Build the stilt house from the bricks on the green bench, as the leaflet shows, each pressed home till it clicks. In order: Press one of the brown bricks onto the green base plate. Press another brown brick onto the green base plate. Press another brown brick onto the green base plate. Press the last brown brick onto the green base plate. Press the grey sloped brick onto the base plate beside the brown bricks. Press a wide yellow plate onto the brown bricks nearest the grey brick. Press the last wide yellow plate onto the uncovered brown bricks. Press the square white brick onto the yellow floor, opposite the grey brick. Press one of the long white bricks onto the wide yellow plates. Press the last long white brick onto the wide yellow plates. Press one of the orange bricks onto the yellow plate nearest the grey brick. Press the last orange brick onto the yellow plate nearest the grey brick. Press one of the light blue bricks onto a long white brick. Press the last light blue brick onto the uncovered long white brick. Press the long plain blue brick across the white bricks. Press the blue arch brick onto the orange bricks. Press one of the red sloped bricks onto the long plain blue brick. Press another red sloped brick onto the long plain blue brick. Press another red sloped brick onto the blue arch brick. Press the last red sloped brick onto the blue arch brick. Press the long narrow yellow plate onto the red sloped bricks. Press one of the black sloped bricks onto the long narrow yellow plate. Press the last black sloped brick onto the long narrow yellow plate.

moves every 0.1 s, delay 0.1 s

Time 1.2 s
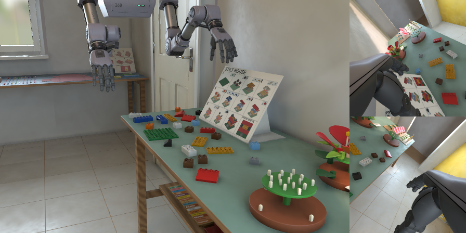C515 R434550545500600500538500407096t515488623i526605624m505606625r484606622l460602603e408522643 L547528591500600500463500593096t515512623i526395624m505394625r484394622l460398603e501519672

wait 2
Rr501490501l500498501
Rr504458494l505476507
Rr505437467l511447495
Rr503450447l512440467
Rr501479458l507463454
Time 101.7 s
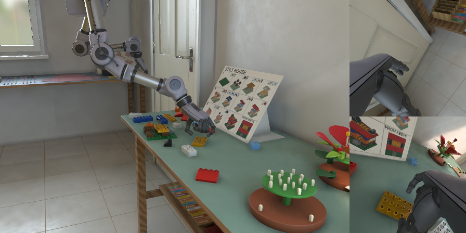C515 R525603544499600500591500459035t515512613i524581614m505543574r489540566l473538559e429524571 L439570747451585520413452486096t515512623i526395624m505394625r484394622l461399604e363521720

R501517501500500499500
R500510501
hold
Rt501500500
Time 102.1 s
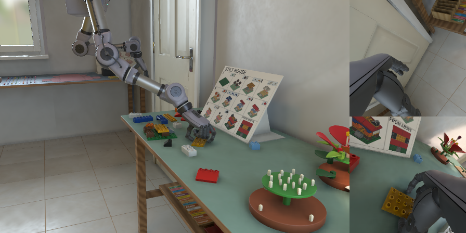C515 R525607545500600500591500459035t515512613i524581614m505543574r489540566l473538559e432524573 L439570746451585520413452487096t515512623i526395624m505394625r484394622l461399604e363521720

hold
Rt501502498i500498498
R499504500t501504496i500496497
R500507500t500504499i499496499m500500499r500500499l500500499
R500506500t500507499i499493498m500500497r500500497l500500497
R498505500t500509499i499492498
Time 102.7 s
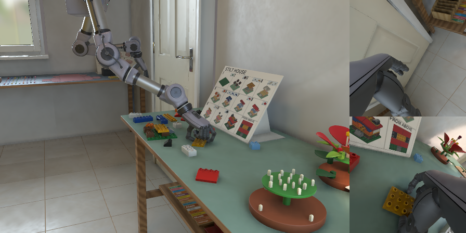C515 R526608545501600500591499459030t516515610i524577611m505543574r489540565l473538559e433524574 L439570746451585520413452487096t515512623i526395624m505394625r484394622l461399604e363521720

Rm500500497r500500497l500500498
Rt501510497i500492496m500500497r500500497l500500498
R498504500t501511498i499491497m500500497l500500498
Rm500500497r500500497l500500498
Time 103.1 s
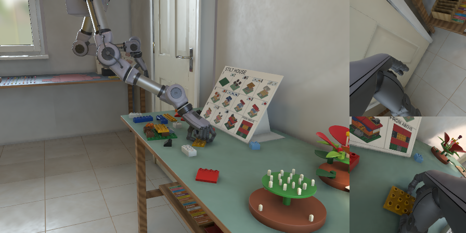C515 R525608545500600500591500459026t515518608i523574609m505543570r489540561l473538556e433524574 L439570746451585520413452486096t515512623i526395624m505394625r484394622l461399604e363521720

Rm500500497l500501498
Rm500500497r500501497l500501498
R498502500
R498496500m500500497r500501498l500501498
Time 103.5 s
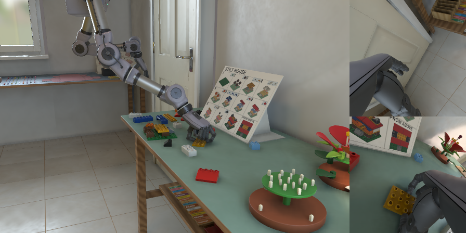C515 R525608545500600500591500459026t515518608i523574609m505543566r488541558l473539553e433524574 L439570746451585520413452487096t515512623i526395624m505394625r484394622l461399604e363521720

R498488500
R496482501500499500500
R493479502500497500500m500501499r500501499l500501499
R483480506500495499500
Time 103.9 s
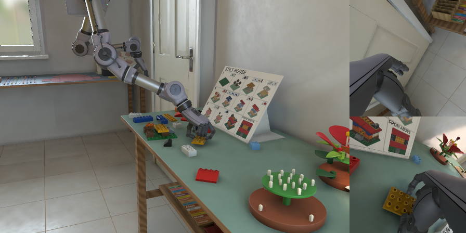C515 R524603545500600500592499460025t515519609i523574610m505544563r488541557l472540551e427524571 L439570746451585520413452486096t515512623i526395624m505394625r484394622l461399604e363521720

R473484511500493499500
R462490515500490499500
R457492517501487498500
R453495518501485498500
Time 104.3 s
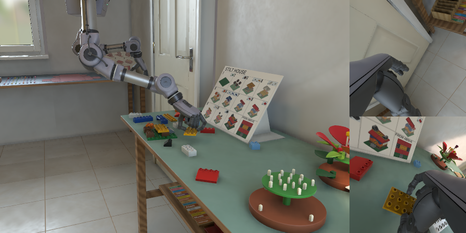C515 R512597551502600499596498472025t515519609i523574610m505544563r488542556l472540551e407524566 L439570747451585520413452486096t515512623i526395624m505394625r484394622l461399604e363521720

R452497518500484498500
R452499519501484497500
R453499518501485497500
R455499517501486498500
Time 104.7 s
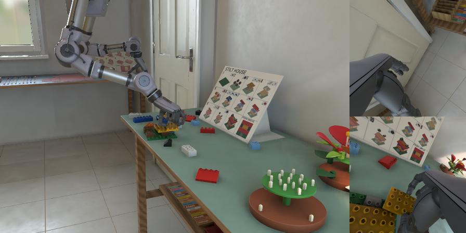C515 R492595559506600501600494494025t515519609i523574610m505544563r488542556l472540551e387518562 L439570747451585520413452486096t515512623i526395624m505394625r484394622l461399604e363521720

R459500517501489499500
R466502514501492499500
R473503510501494499500
R483506506501496500500
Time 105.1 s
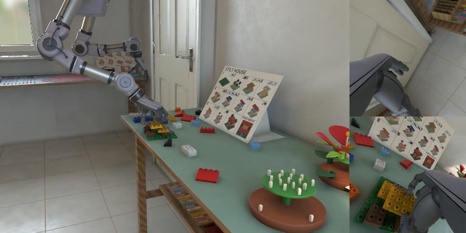C515 R476595566508600502599492509025t515519609i523574610m505544563r488542556l472540551e375513562 L439570747451585520413452486096t515512623i526395624m505394625r484394622l461399604e363521720

R491509504501498500500
R498506502
hold
hold
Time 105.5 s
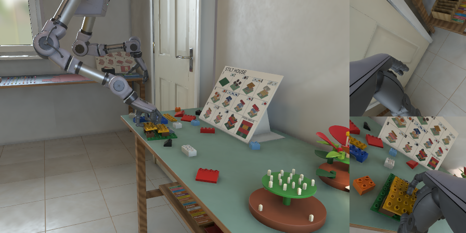C515 R472598568508600503599491512025t515519609i523574610m505544563r488542556l472540551e374513564 L439570747451585520413452486096t515512623i526395624m505394625r484394622l461399604e363521720

hold
hold
R500501500502500500500
R500502500503500499500
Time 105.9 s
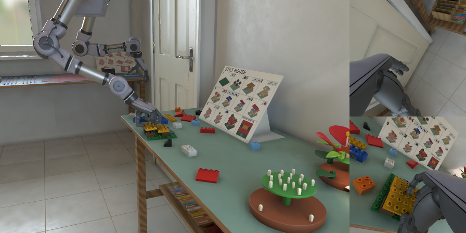C515 R472598568508600504599491511025t515519609i523574610m505544563r488542556l472540551e374513563 L439570747451585520413452486096t515512623i526395624m505394625r484394622l461399604e363521720

R501503501
R503503502501501500500
R503503501
R502502499
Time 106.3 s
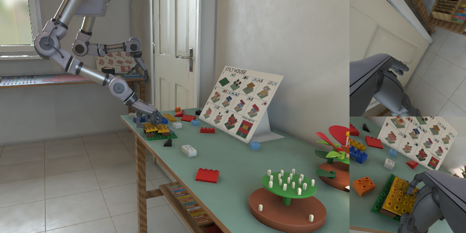C515 R473599568509599506599490510025t515519609i523574610m505544563r488542556l472540551e375514564 L439570747451585520413452486096t515512623i526395624m505394625r484394622l461399604e363521720

R500503499
R501503499
hold
hold
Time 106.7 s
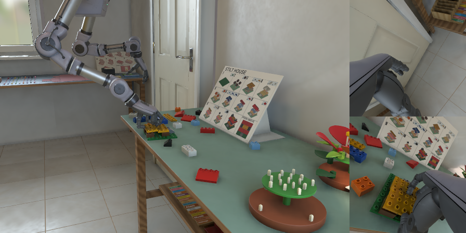C515 R474600568509599506599490510025t515519609i523574610m505544563r488542556l472540551e375514564 L439570746451585520413452487096t515512623i526395624m505394625r484394622l461399604e363521720

R500502500
hold
Rt502507499i500493498r500501500
R500501500t501502500i500497500r500501500
